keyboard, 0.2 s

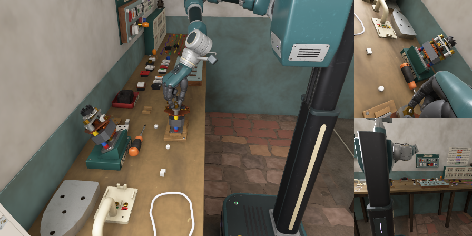R -3 440 844, 1 100 0, -84 1 -54, 3, tips 15 34 124, 15 61 125, 6 43 74, -10 40 65, -21 39 59. Base. Camera 1375, 0 51 86, 100 0 0

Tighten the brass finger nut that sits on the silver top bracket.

> s1 e24 x3 thumb 1 5 -2 index 1 -7 -2 middle 0 0 -1 ring 0 0 -1 little 0 0 -3
